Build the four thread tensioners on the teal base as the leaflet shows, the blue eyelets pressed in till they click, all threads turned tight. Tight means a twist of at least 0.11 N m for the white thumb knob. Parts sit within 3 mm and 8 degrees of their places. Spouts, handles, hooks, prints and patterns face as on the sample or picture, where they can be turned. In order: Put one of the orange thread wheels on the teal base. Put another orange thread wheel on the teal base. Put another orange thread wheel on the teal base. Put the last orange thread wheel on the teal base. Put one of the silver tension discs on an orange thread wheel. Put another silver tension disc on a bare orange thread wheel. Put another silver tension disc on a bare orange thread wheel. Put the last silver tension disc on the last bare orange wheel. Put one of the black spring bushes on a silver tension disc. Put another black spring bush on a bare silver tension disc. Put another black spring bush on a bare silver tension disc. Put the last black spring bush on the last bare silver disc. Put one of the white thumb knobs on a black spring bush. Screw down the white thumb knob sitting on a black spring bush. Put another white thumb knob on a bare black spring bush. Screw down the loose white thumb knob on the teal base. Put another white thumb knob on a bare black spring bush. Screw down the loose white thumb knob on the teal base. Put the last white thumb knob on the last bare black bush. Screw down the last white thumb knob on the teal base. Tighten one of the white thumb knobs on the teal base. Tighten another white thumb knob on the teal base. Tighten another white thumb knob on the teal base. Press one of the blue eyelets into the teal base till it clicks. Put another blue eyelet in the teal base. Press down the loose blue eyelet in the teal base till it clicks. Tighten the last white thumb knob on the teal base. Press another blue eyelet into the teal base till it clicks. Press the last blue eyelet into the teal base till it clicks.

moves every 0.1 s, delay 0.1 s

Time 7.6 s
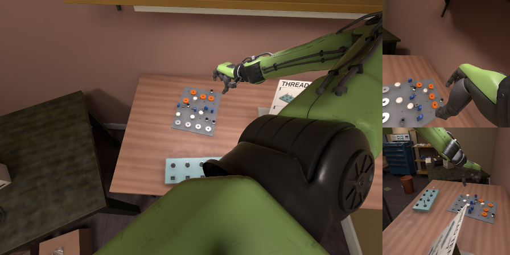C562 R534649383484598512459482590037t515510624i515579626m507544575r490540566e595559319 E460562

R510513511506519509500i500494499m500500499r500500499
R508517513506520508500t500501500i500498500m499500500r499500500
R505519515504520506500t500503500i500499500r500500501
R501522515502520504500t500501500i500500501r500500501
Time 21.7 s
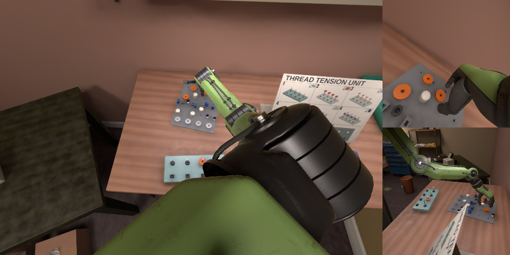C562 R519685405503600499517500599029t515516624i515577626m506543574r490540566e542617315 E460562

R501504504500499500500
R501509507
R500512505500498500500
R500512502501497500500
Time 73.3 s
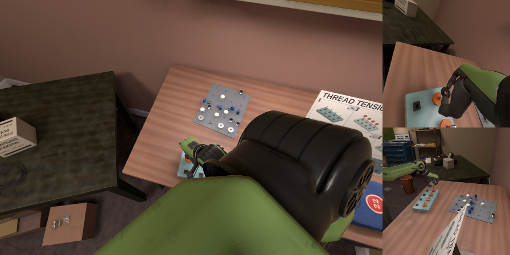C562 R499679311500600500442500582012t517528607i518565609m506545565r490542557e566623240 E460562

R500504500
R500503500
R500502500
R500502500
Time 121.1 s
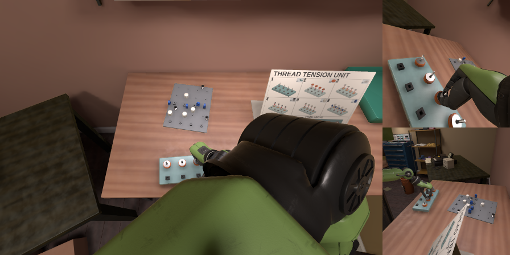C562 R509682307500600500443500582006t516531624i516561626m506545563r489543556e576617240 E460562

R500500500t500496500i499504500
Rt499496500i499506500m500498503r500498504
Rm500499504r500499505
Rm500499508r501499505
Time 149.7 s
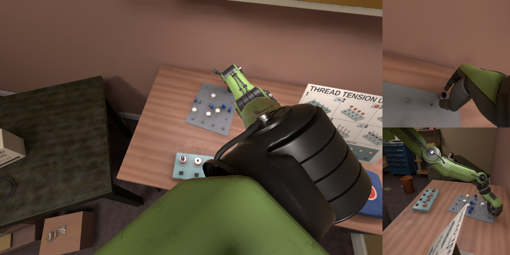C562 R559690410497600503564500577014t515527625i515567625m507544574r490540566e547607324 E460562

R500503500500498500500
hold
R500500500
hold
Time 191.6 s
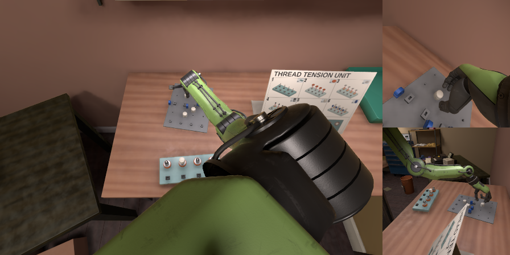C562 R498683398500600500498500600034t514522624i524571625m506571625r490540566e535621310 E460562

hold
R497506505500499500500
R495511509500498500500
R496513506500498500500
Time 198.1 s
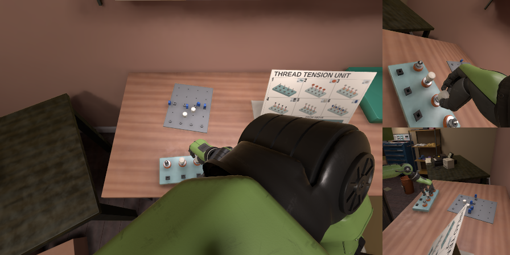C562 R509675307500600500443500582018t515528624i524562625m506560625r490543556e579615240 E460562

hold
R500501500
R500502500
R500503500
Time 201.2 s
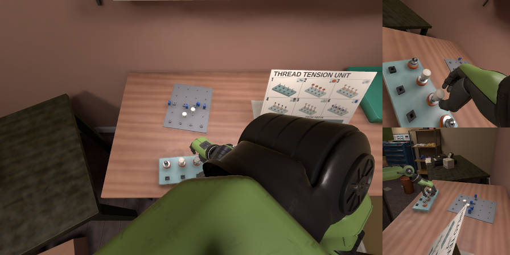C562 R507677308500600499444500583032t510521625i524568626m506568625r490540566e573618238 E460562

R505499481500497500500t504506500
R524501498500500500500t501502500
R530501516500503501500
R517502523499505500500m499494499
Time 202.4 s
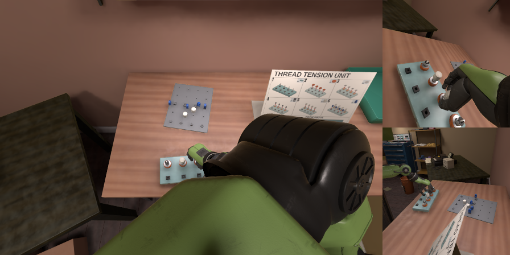C562 R511677305500600501442500581031t516526624i524570626m507573626r490540566e583613241 E460562

R497501520500504500500i499495499
R477499503500500500500
R470499485500496499500
R484498478500495500500t504501500
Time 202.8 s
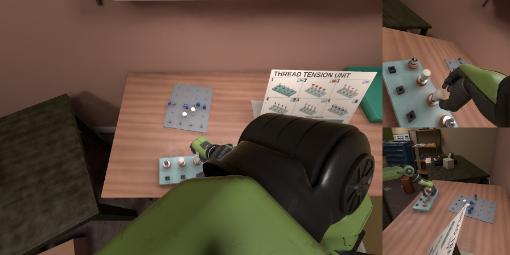C562 R507677308500600499444501583032t510521625i524568625m506568625r490540566e574618238 E460562

R504499481t505505500
R523501498500500500500
R529501516500503500500t500501500
R517501522499505500500
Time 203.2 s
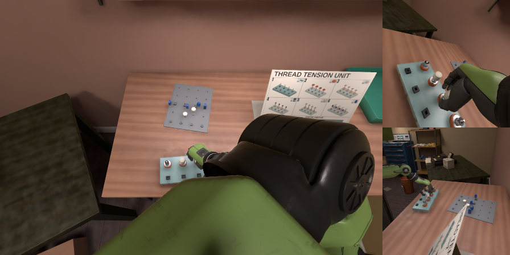C562 R511677305500600501442499581031t515525625i524570626m507573626r490540566e583613241 E460562

R497501519499505500500m500497499
R477500503500500500500m500499500
R470499485500495500500
R484498478501495500500
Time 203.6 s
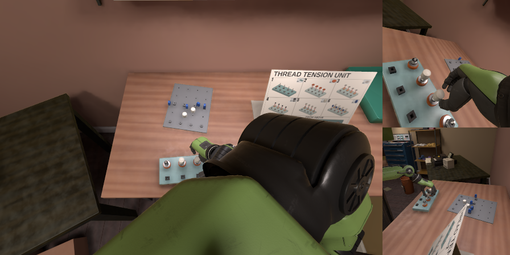C562 R507677308500600499444501583032t510521625i524568625m506568625r490540566e574618238 E460562

R505499482501497500500t505505499
R523501498500500500500t501501500
R529501516500504500500
R517502522499505500500
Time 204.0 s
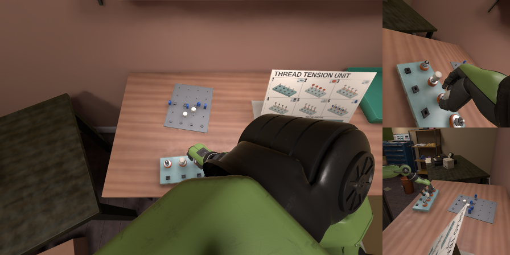C562 R511677305500600501442499581031t515525624i524570626m507573627r490540566e583613241 E460562

R497501519499505500500
R477499503500500500500
R470499485500495499500
R484499478500495500500
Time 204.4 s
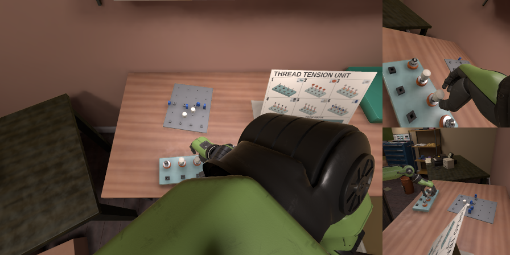C562 R507677308500600500444500583032t510521625i524568625m506568625r490540566e574618238 E460562

R505499481t505506499
R524500498500500500500t501502500
R529500516500503500500
R516502522499505500500
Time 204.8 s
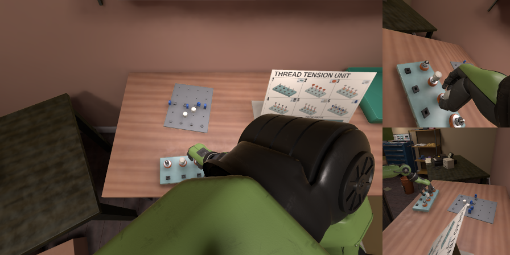C562 R511676305500600501442499581031t515526625i524570626m507573627r490540566e583613241 E460562

R497502519499505500500
R478500503500500500500
R470499486500495500500
R485498480501495500500
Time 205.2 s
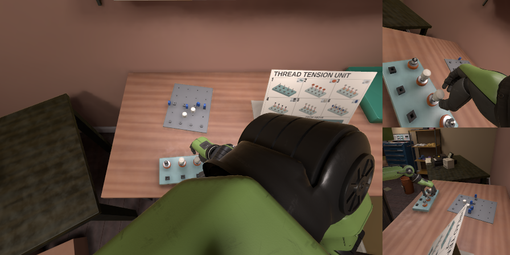C562 R507677308500600499444501583032t510521625i524568625m506568625r490540566e574618238 E460562

R506499484t505505499
R522501497500500500500t501502499
R525500512500503500500
R513501519499505500500t499500500
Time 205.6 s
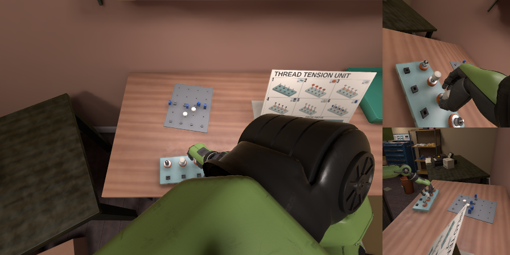C562 R510677305500600501442499581030t516526624i524570626m507572626r490540566e582613241 E460562

R496502518499504500500
R480500504500500500500
R475499489500496500500
R488498481500496500500t504502500
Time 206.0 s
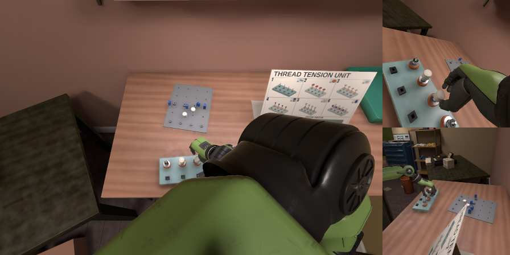C562 R507677308500600500444500583032t510521625i524568625m506568625r490540566e574618239 E460562

R505499483500497500500t506506500
R519501497500500500500t502502500
R524501512500503500500
R513501518499504500500
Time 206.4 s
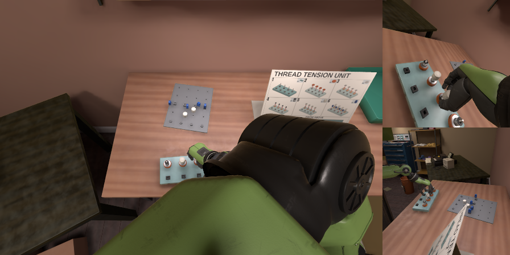C562 R510677305500600500442500581030t515526625i524569625m507572626r490540566e582613241 E460562

R496501517500504500500
R481500504500500500500
R476499489500496500500
R488498482500496500500
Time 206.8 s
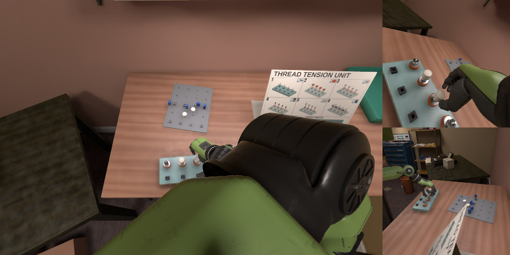C562 R507677308500600500444500583031t511522625i524568625m506568625r490540566e574618239 E460562

R503499482500497500500t504505499
R508501488
hold
hold
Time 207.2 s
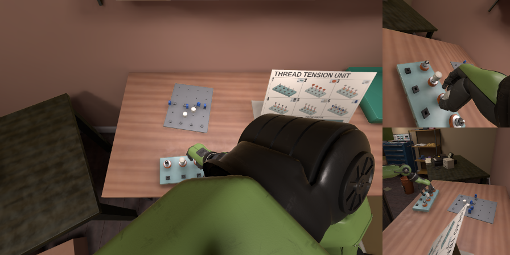C562 R507677303500600500441500580029t516526624i524568625m507572626r490540566e576615235 E460562

Rt499499500
R503501499m499495498
R513501507500502500500m500494498
R521501515500504500500m500493498
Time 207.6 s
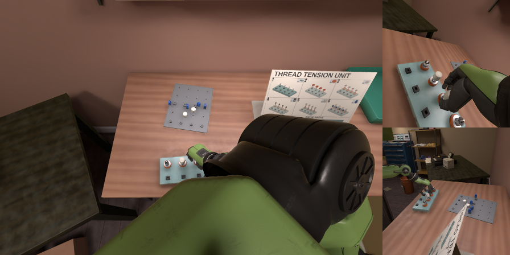C562 R508677303500600500441499581030t515525624i524568625m507573626r490540566e579614237 E460562

R513501520499504500500m499491497
R497502519499504499500m499495499
R481500505500500499500m500501501
R475499489500496500500m500503501
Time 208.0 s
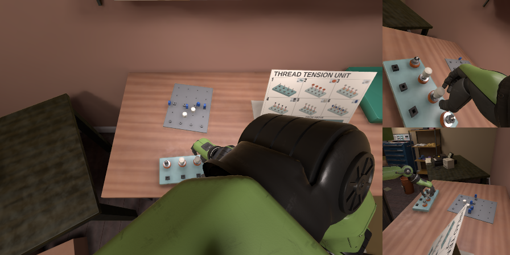C562 R511677309500600500445500584026t515525624i524568625m506565624r490540566e580615243 E460562

R488498481500496501500t504502500m500503501
R505499482t506506500
R520501496500500500500
R524501512500502500500t500501500
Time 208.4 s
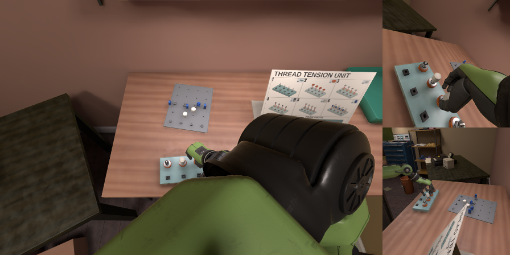C562 R507677304500600500441500581029t515525624i524568625m506569626r490540566e576616236 E460562

R513502519499504500500
R496501518499504499500
R481499505500500500500
R476499490500497500500
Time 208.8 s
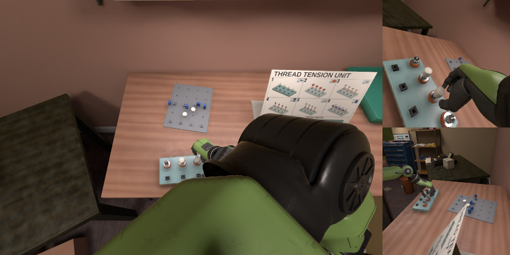C562 R510677310500600500445500583028t514525624i524568625m506568625r490540566e577616242 E460562

R489499488t505501500
R505499494501498500500t508505500
R510501499503494496500
R506500501505488494500t500501500
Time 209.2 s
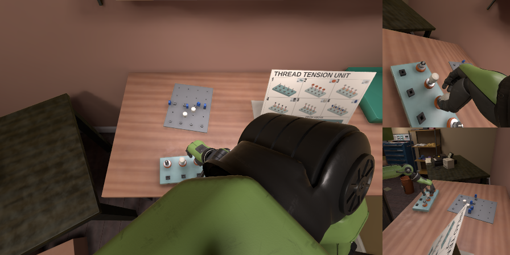C562 R508677306501600501441500581028t516525624i524568625m506568625r490540566e577616239 E460562

R501500500507486492500
R498500498508485492500
R498500498508485493500
R499500498508485493500
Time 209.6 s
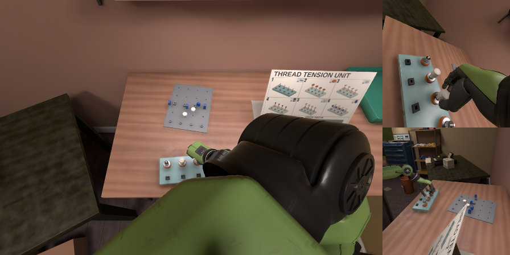C562 R509677307511599513425500566027t515526624i524568625m506568625r490540566e576616237 E460562

R500501498509485494500
R500501497510485494500
R499501496510485494500
R499501497511486495500
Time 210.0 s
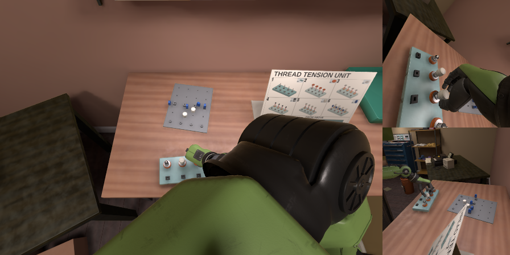C562 R509677306515595527413500550027t515526624i524568625m506568625r490540566e575615234 E460562

R500501497511486495500
R501501497512487495500
R501501497513487496500
R501501497513489497500
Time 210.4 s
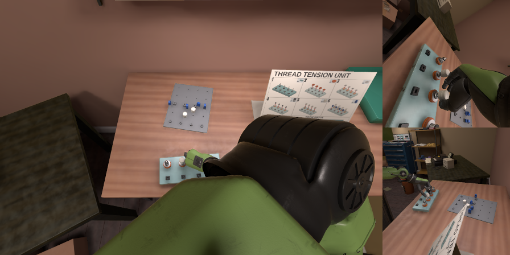C562 R509677306515588546405500530027t515526624i524568625m506568625r490540566e574613229 E460562

R500501498508493498500
R500500500
hold
hold
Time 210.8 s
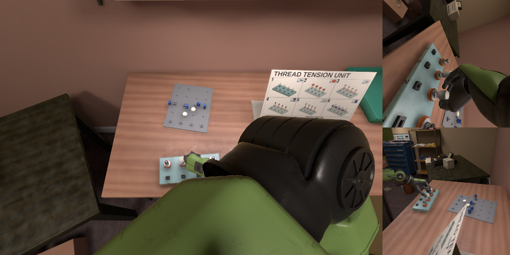C562 R509677306512581558402500519027t515526624i524568625m506568625r490540566e575612226 E460562

Rt500503500i500496500m500496500
Rt500504500m500495500
Rt500504500i500495500m500495500
Rt500501500i500495500m500495500
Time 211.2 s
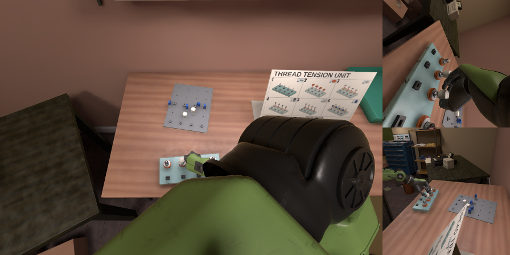C562 R509677306512581558402500520022t515528624i524565625m506564625r490540566e575612227 E460562

Rt500499500i499500500m500495500
Rt500506498i499498499m500497498
Rt501518495i499493497m500494496r500500498
Rt502521494i499490497m500492496r500500497
Rr500500497
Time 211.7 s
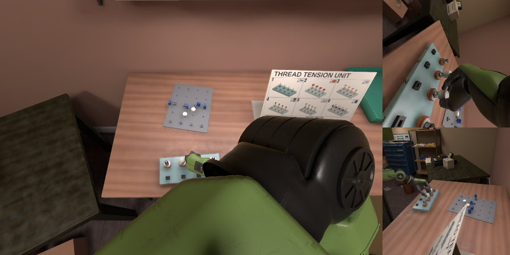C562 R509677306512581558402500520019t515529624i524563625m506562625r490540565e575612227 E460562

Rm500491496r500500497
Rr500500497
hold
R500500500499501501500r500501497
R499499501495505502500
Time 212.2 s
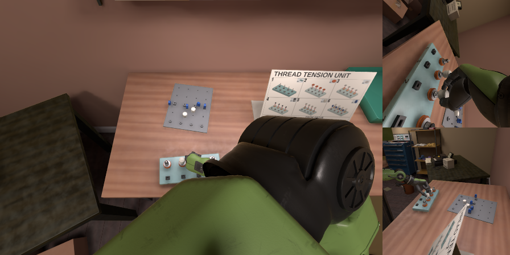C562 R509677306512581558402500520017t515530624i524563625m507562625r490540560e575612226 E460562

R499499502490509502500
R499499502488511503500r500501498
R499499502488512504500t503520493i498491497
R500499502489512504500t504523492i498490497m499489496r500501498
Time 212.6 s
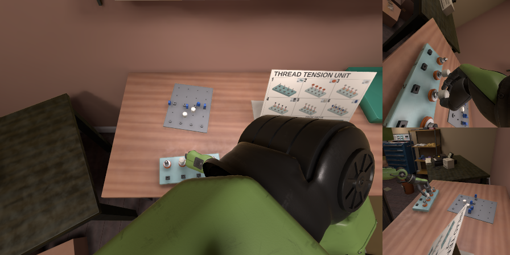C562 R509677306515589543406500533017t514530624i524562625m507562625r490542557e575614230 E460562

R500499502490513504500t505526490i498489496m499488495r500501499
R500499503490513505500t506527490i498488496
R500499503491514505500
R500499503491514506500
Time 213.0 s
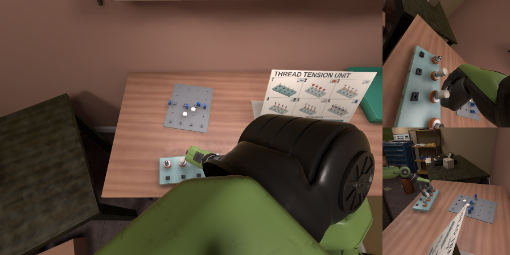C562 R509677306515595528412500548016t513530624i524562625m506562624r490543556e575615233 E460562

R500499503492514506500
R501499503492514506500
R501499502492514506500t508527490
R501499502493514507500
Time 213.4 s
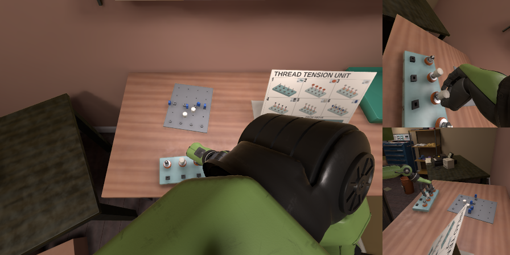C562 R509677307511599512426500567016t512530624i524561625m506562624r490543556e576616238 E460562

R502499502493515508500t510527489
R502500502494515508500
R502500502494514508500
R502500502494514508500
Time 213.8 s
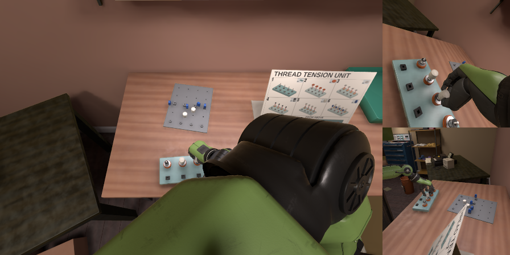C562 R509677307500600501442500581016t512531624i524561625m506562624r490543556e579615240 E460562

R502500502494514509500
R502501502495514510500t512526489i497488495
R502501502495513510500
R502501501495513511500
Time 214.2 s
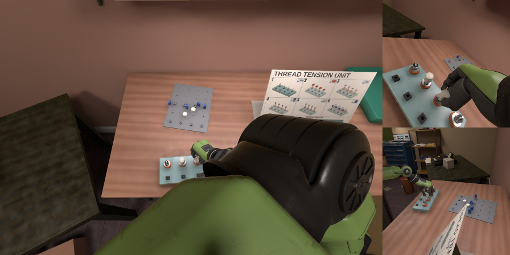C562 R509677307486599494459499591015t511531623i524561625m506562624r490543556e582613242 E460562

R502501501495512511500
R502501501497507507500t514526490i497487495m499487495
hold
hold
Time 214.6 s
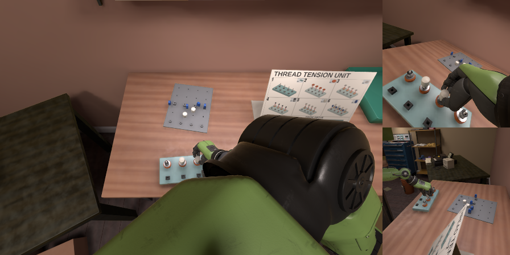C562 R510677307473596492471500596015t511532623i524562625m506563625r490543556e585611242 E460562

Rt512520493i498489496m499490496
Rt504507499i499496499m500496499
R499500501t500499500i500501500m500501500
Rt500498500i500502500m501502500
Rt501497500i500503500m500504500
Rt501496500i500504500m500505500
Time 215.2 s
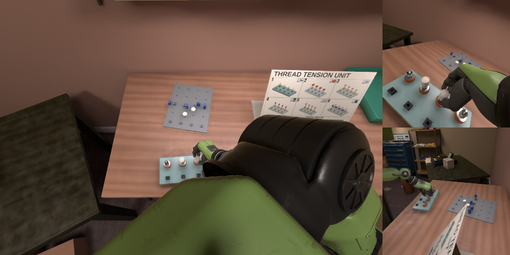C562 R509677307473596492471500596020t510529623i524564625m506564625r490543556e585611242 E460562

Rt503493500i500506500m500506500r500498504
Rt504494501r500497506
Ri499503500r500498507
Rt502499501m500501500r500500506
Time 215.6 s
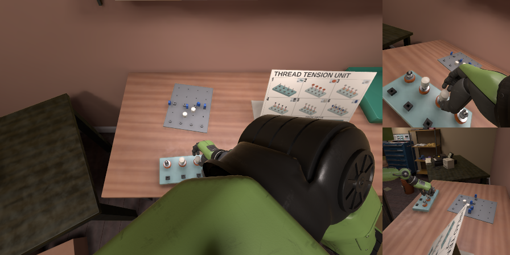C562 R509677307473596492472500596033t513523624i524570625m506570625r490540561e585611242 E460562

Rr500500504
R500500500
R500499500
R500493500
